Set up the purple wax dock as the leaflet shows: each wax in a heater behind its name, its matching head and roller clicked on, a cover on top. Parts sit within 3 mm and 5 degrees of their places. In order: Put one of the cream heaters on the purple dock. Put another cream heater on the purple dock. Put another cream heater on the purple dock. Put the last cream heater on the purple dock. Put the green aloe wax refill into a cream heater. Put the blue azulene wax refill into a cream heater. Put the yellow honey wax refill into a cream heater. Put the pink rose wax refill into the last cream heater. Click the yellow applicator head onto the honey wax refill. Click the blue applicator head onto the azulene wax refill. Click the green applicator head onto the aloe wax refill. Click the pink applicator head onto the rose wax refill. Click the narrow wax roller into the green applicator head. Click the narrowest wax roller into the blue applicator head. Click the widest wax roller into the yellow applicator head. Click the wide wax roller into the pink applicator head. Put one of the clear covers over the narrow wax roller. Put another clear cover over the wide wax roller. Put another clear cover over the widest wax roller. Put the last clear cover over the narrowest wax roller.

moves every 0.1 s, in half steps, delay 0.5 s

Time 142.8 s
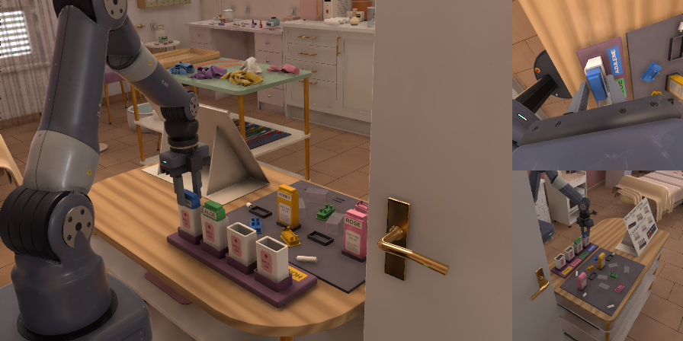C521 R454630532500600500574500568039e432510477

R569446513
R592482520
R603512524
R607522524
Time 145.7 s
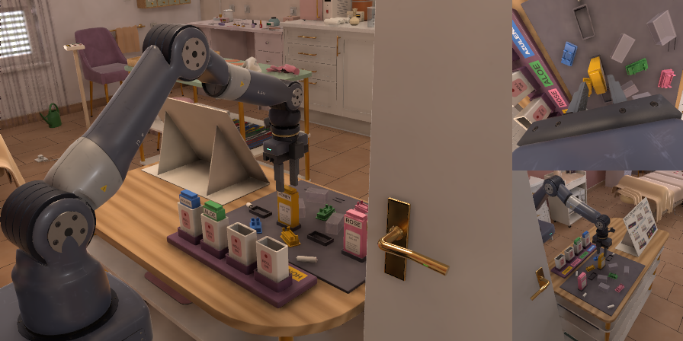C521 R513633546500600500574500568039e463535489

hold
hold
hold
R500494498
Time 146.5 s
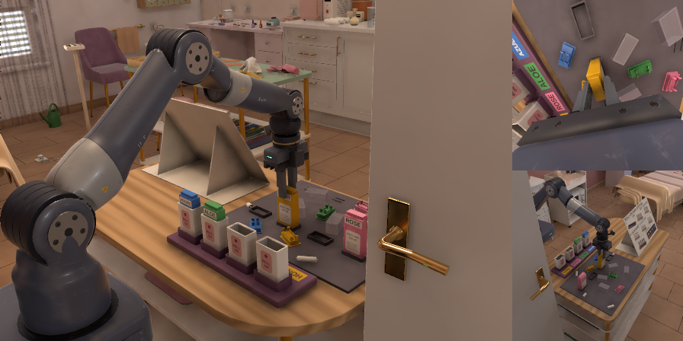C521 R513636546500600500574500568024e463536490

R485450417
R484460409
R483462405
R483462404
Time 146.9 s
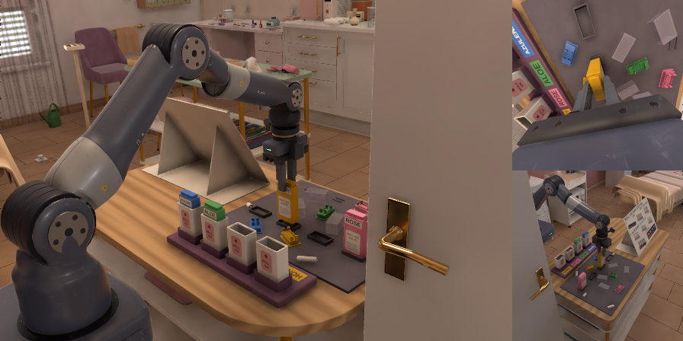C521 R513628543500600500574500568024e461531487

R481464404
R481464404
R483464404
R483466404
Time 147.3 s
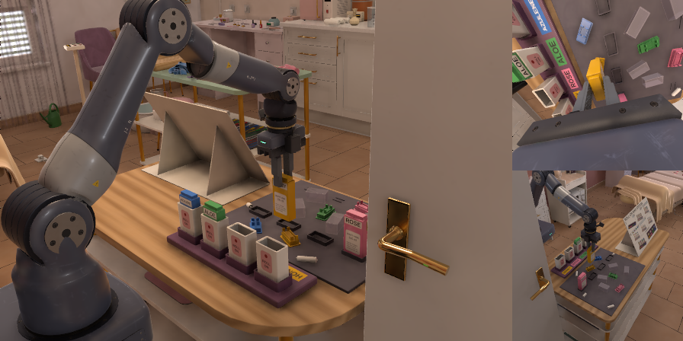C521 R509618525500600501574500568024e455517473

R481474404
R483482407
R486494425
R490502451
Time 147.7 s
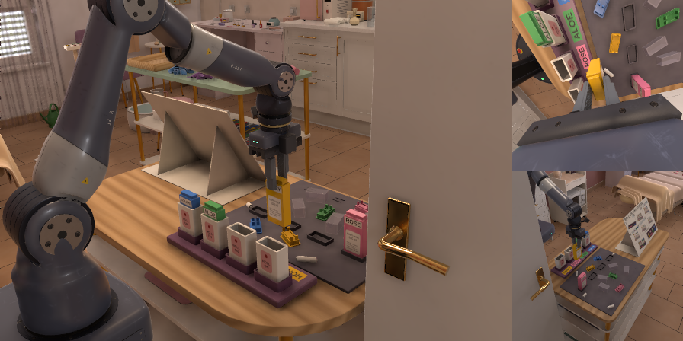C521 R505611503500600501574500568024e447508459

R496504476
hold
hold
hold
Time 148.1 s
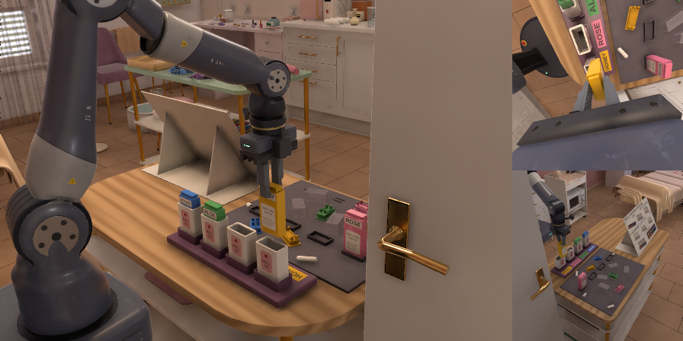C521 R502607484500600501574500568024e439502449

R500498498
hold
hold
hold
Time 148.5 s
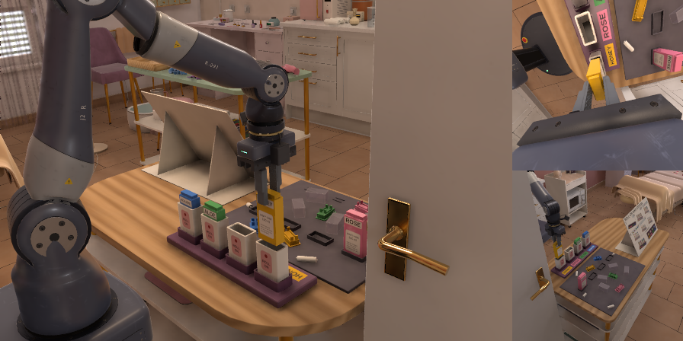C521 R501607481500600500574500568024e439502448

R502500498
hold
R500498498
hold
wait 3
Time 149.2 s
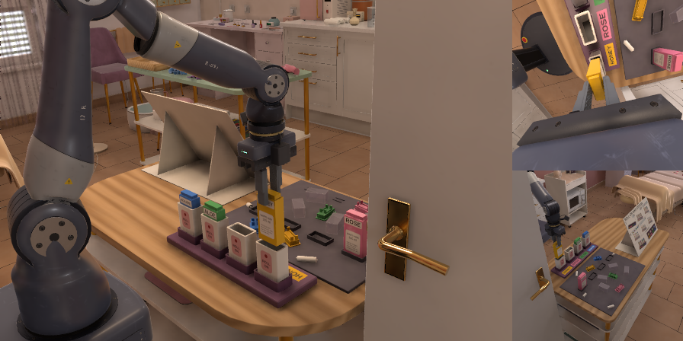C521 R501608481500600500574500568024e439502448

hold
R500508500
R498518500
R498524500
R500528498
R500542498
R500554498
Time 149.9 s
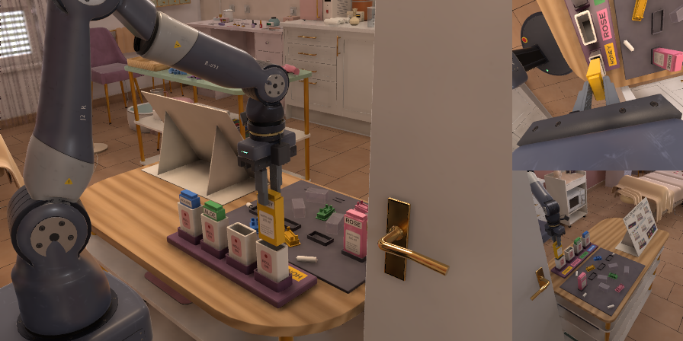C521 R501608481500600500574500568024e439502448

R500558500
R500556500
R500544498
R500528498
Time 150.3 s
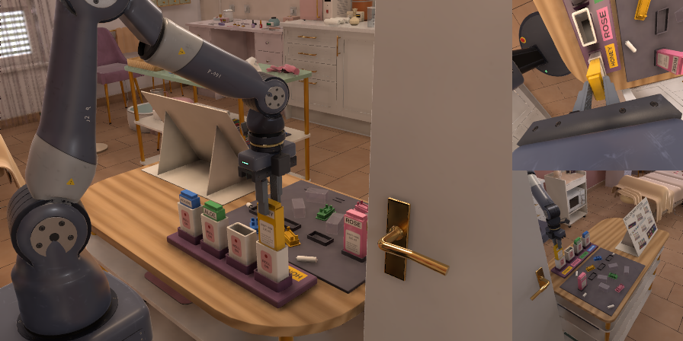C521 R501616481500600500574500568024e443504450

R500512498
hold
R500500500
hold
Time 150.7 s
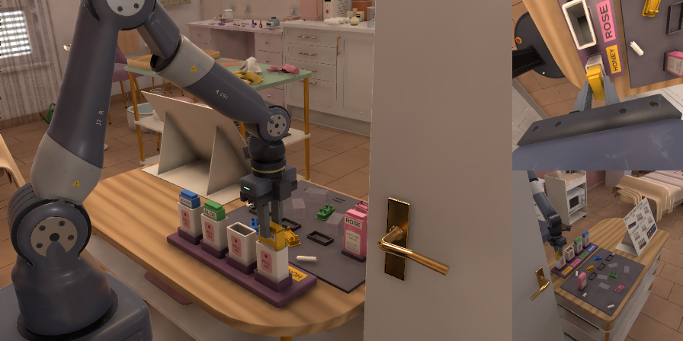C521 R501628481500600500574500568024e450507454

R500500498500500500515
hold
hold
R500500500
R500496500
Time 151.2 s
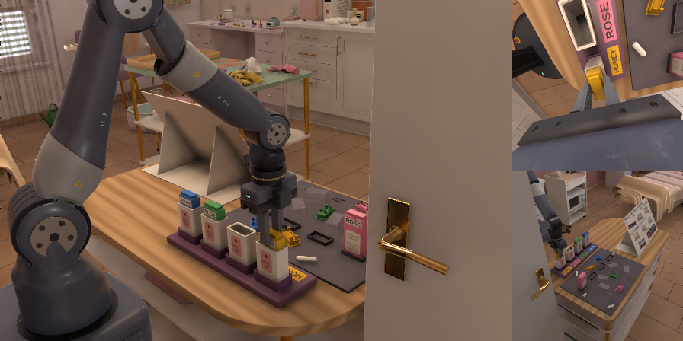C521 R501629481500600500574500568024e451508454

R500478500
R502454502
R520438509
R540434520
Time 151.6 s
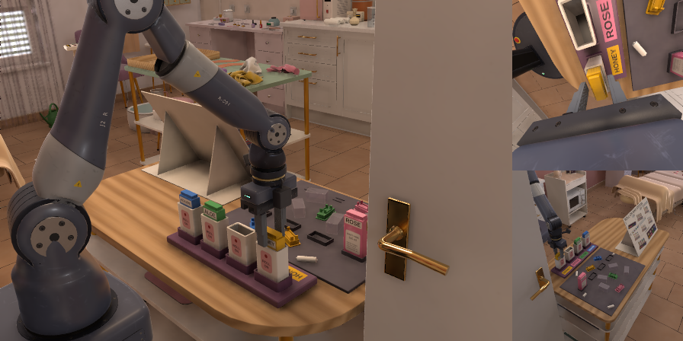C521 R501629481500600500574500568039e451508454

R564460534
R580494544
R587518549
R584524547
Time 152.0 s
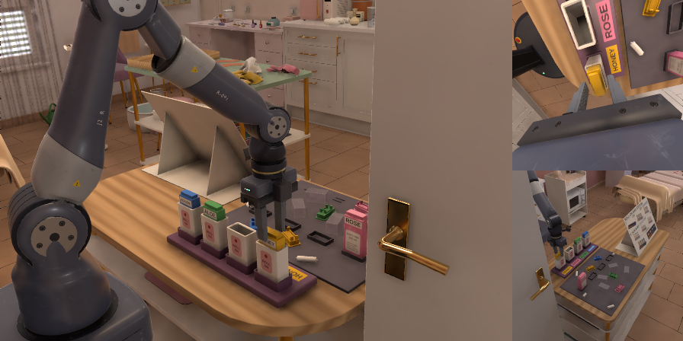C521 R502623482500600500574500568039e447506452

R584526547
R584528547
R584528545
R580524542
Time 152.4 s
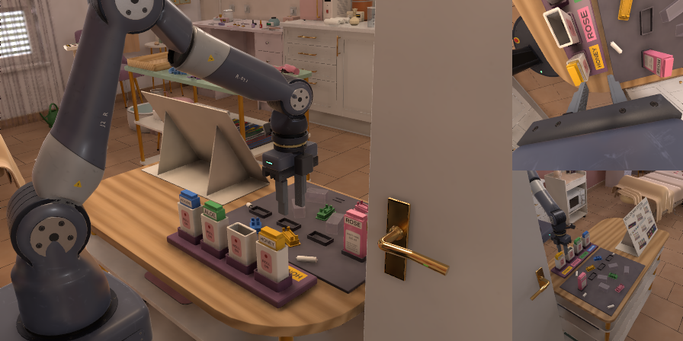C521 R517617490499600500574500568039e457512458

R562520535
R544516523
R522506511
hold
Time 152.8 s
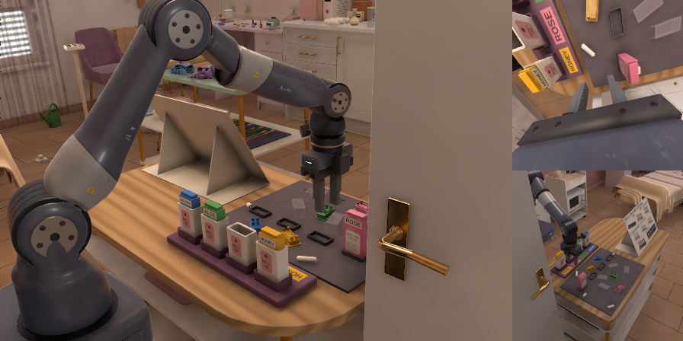C521 R536623501499600500574501568039e472526466

hold
hold
hold
hold
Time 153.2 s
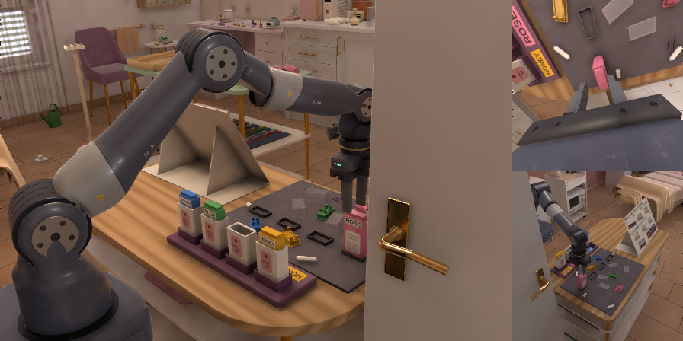C521 R549627507499600500574501568039e480537470

R498498500
hold
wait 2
R498516498
R498532498
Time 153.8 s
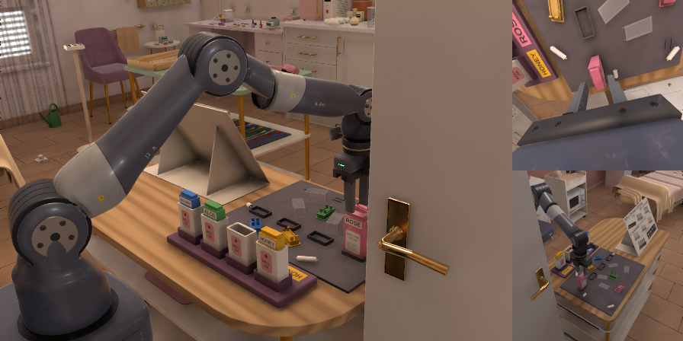C521 R549627508500600500574500568039e480537470

R498538498
R498532498
R498520498
hold
hold
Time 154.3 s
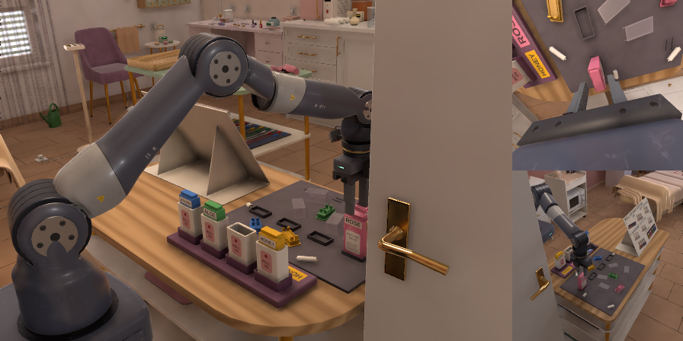C521 R549631508500600500574500568039e480538470

R498498498500500500462
hold
hold
R500498500
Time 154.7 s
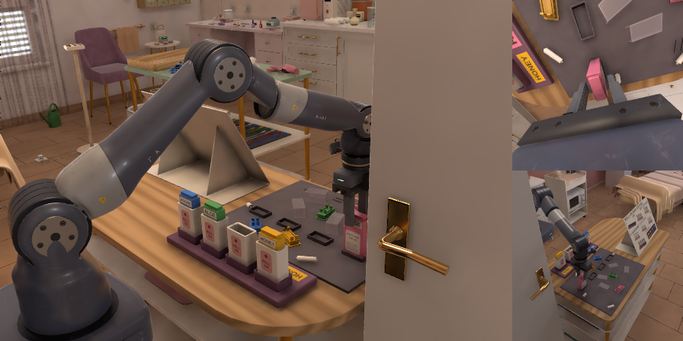C521 R549636508500600500574500568039e481540471

R500494500
R496478499
R487460496
R460452492
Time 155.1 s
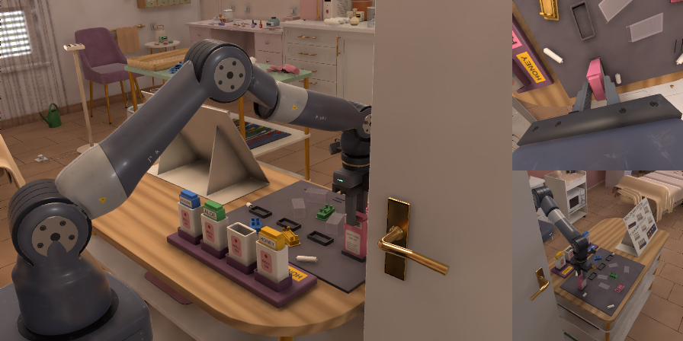C521 R549636508500600500574500568024e481540471

R431450489
R415452487
R413458485500500500500
R411460486
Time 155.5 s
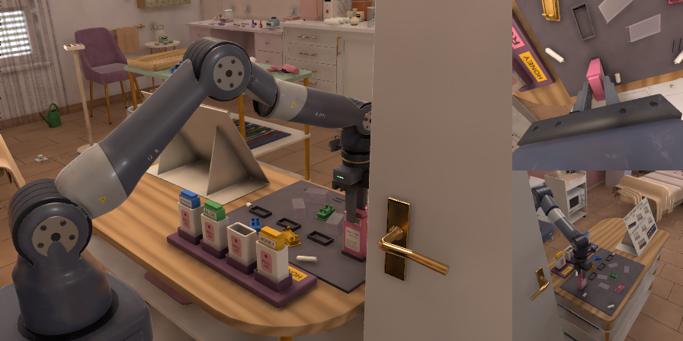C521 R548632507500600500574500568024e480537470

R411458486
R413458485
R413458485
R413460485
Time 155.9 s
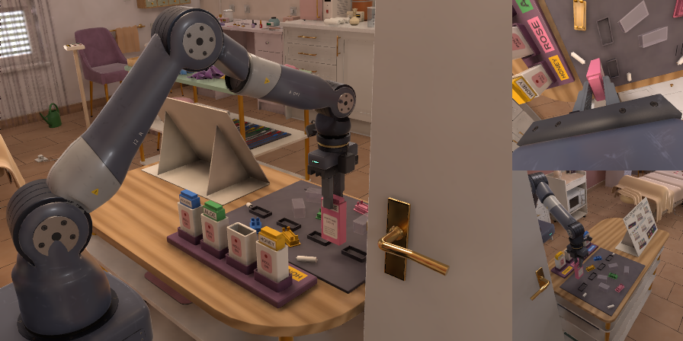C521 R531622505500600500574500568024e467522466

R410464484
R408472484
R413482485
R431492489
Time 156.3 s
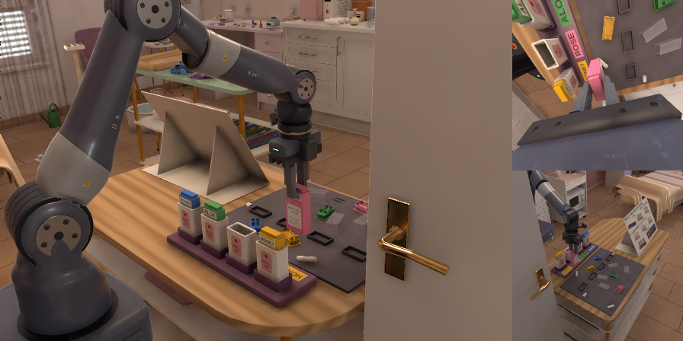C521 R511613502500600500574500568024e451510461

R454502493
R477504498
hold
hold
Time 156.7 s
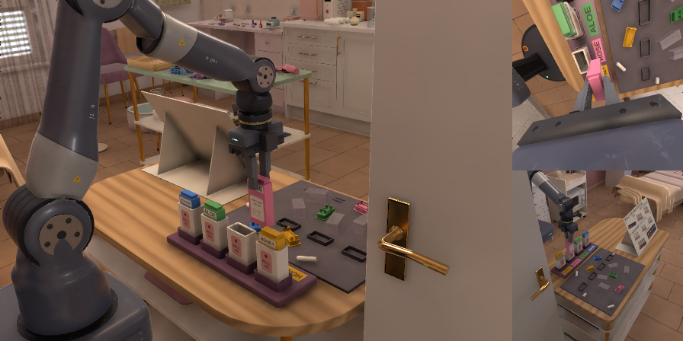C521 R492607499501600500574499568024e436502453

hold
hold
hold
R502500498
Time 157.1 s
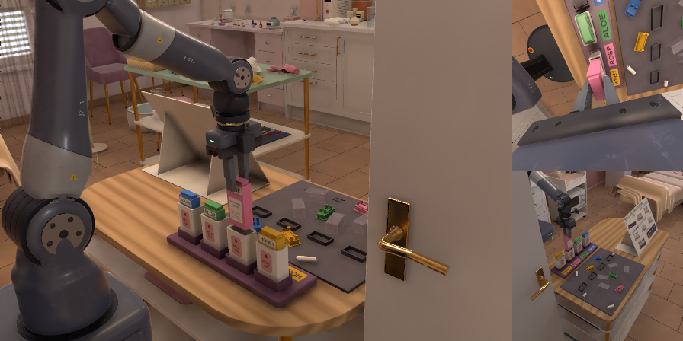C521 R485607498500600500574500568024e433501451

hold
hold
hold
hold
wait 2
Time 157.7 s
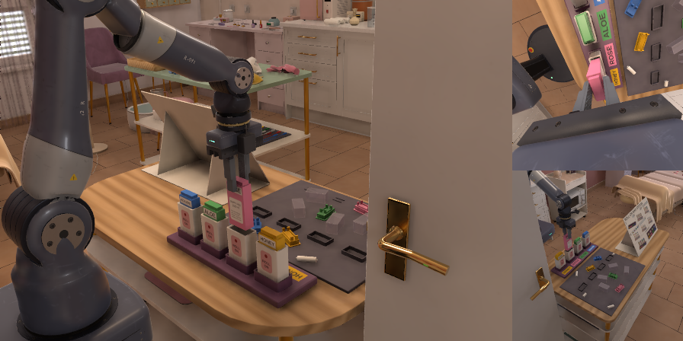C521 R486608498500600500574500568024e433501452

R498508498
R498518498
R498524498
R500528500
R500540498
R500554498
R500560500
R500556500
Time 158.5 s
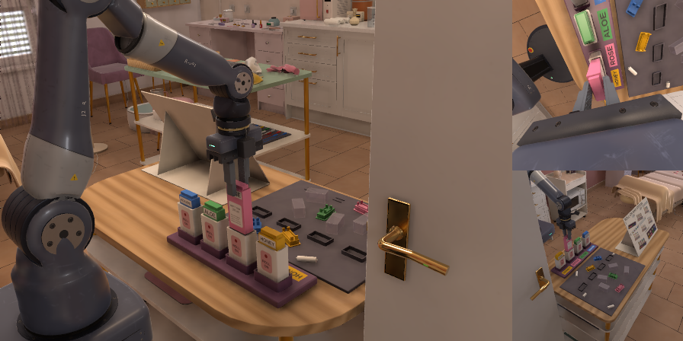C521 R485611498500600500574500568024e434502453

R500544498
R500530498
R500512498
R500502498
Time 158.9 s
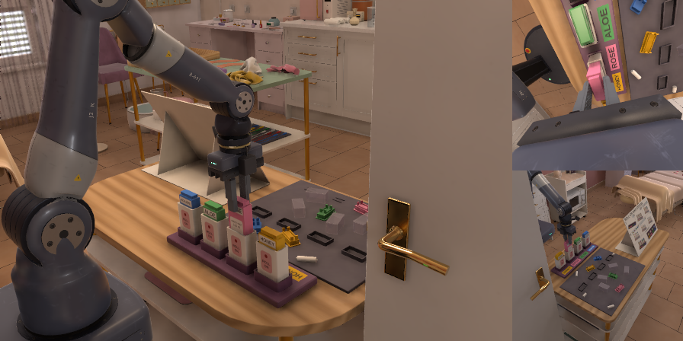C521 R485622498500600500574500568024e440504458

hold
hold
R500500498500500500515
hold
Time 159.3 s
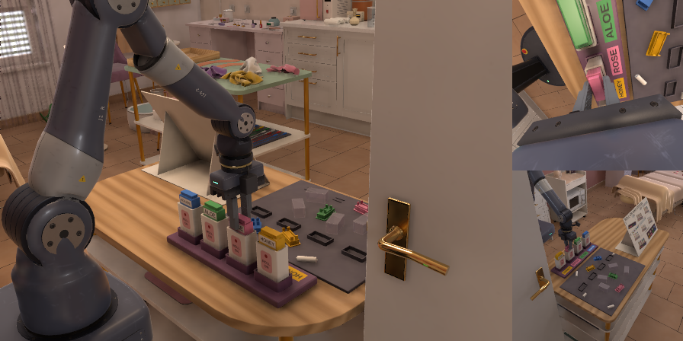C521 R485629498500600500574500568024e443507461

hold
hold
R500488500
R500468500
R507450507500504500500
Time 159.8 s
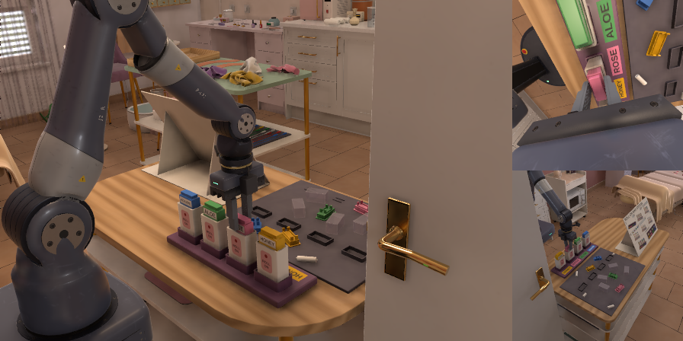C521 R485629498500600500574500568036e444507461

R519438519500508500500
R534460533500512500500
R546508547500518500500
R553548554500522500500
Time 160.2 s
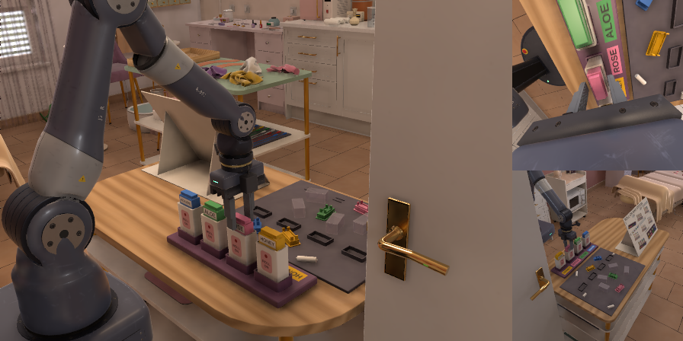C521 R486626498500600500574500568039e442506459

R551562553500520500500
R549564553500520500500
R549566551502518500500
R546566549502518500500
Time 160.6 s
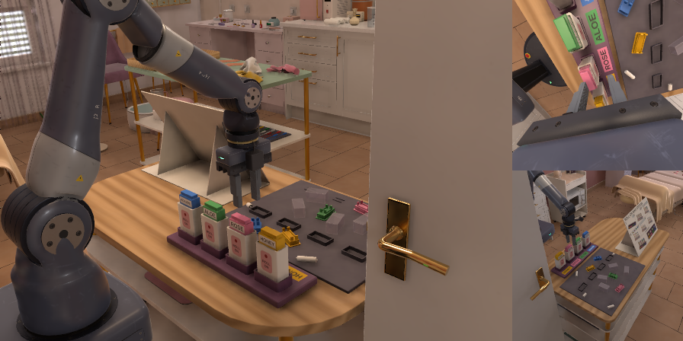C521 R492620505500600500580500560039e444507462

R546564547502518498500
R539556542502516498500
R529542530500512500500
R517526518500508500500
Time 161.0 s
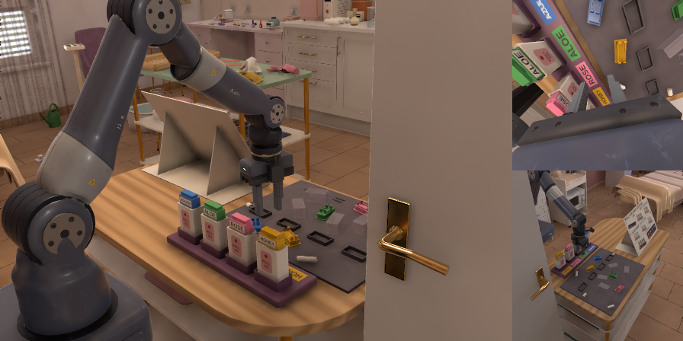C521 R504634517499600500588501547039e457519474

hold
R500500500
hold
hold
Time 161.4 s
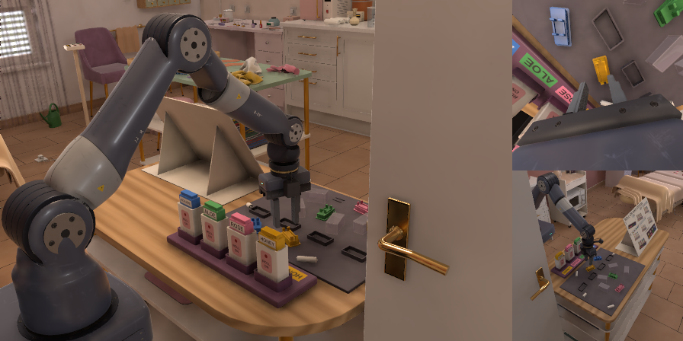C521 R512647527499600500593501537039e466532483

R500514498
R500530498
R500536498
R498532498
R498516498
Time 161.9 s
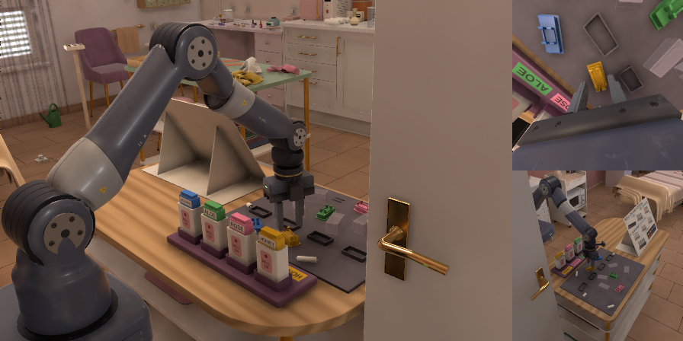C521 R513648528500600500594500535039e467533484

hold
R500500498
R500500498500500500462
hold
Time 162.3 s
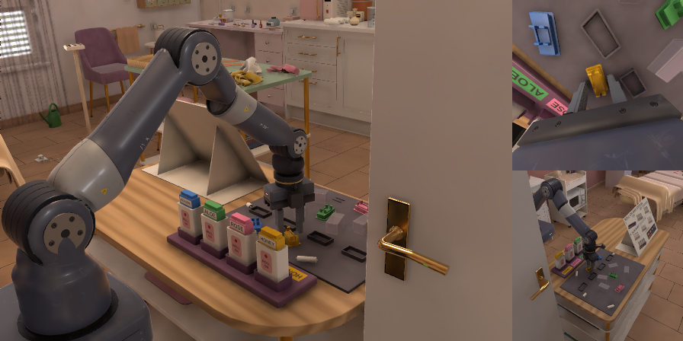C521 R513655528500600500594500535039e469537486

hold
hold
R500494498
R499478494
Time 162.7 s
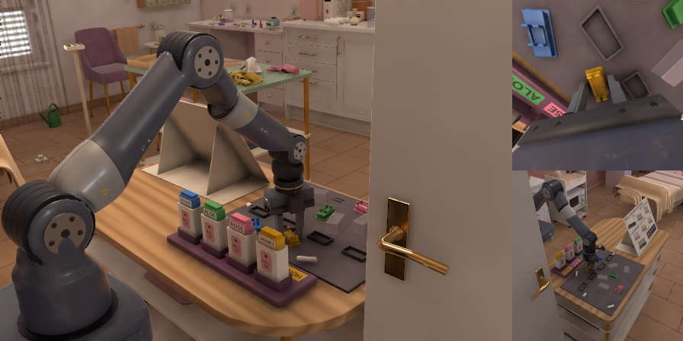C521 R513656527500600500594500535038e469538486

R496458486502498500500
R490442465500492500500
R485432444500488500500
R481430432500484500500
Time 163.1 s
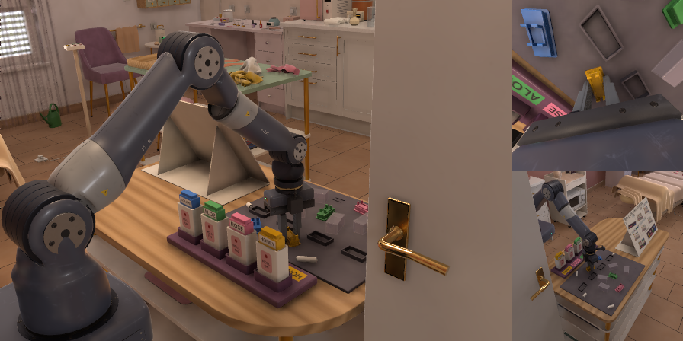C521 R513656527500600500594500535023e469537486

R480434426500482500500
R482434424498482500500
R482434424498484500500
R480434426500484500500
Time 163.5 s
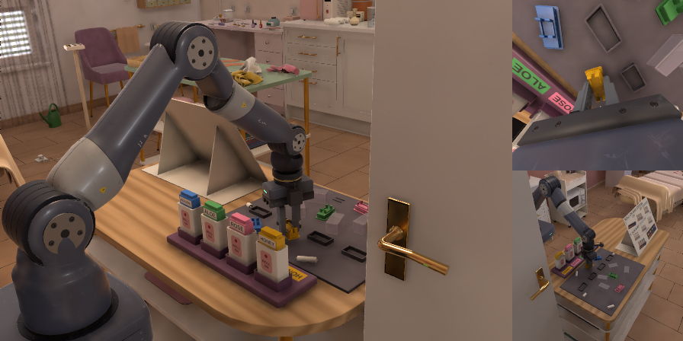C521 R512646522500600500592500539023e464527479

R480438424500482500500
R479456420498480500500
R479476418498482500500
R483492432498484500500
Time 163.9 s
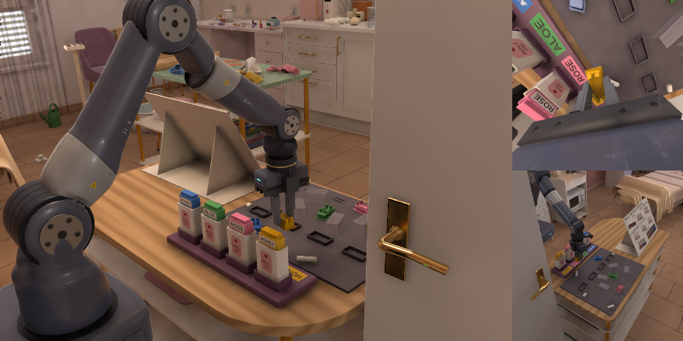C521 R508632507500600500586500551023e456515466

R489502453500488500500
R494504477
hold
hold
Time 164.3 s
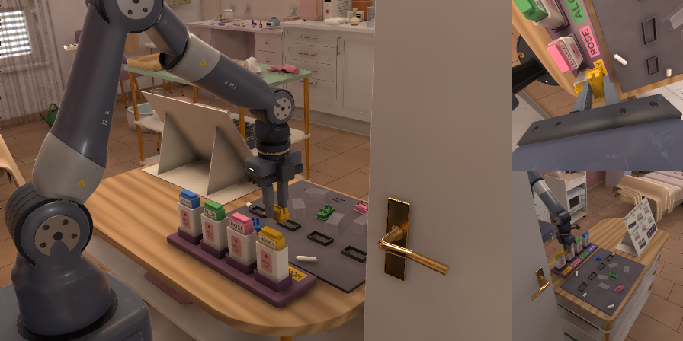C521 R503620490500600500578499562023e447506454

hold
hold
hold
hold
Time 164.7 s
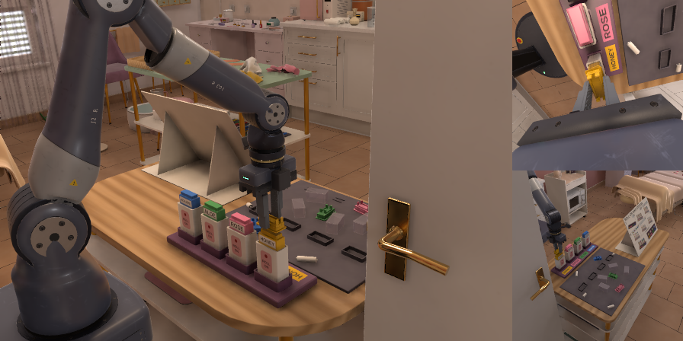C521 R501620481500600501574499567023e445505451

hold
R500508498
R500516498
R500518500
R498516500
R498518498
R498524498
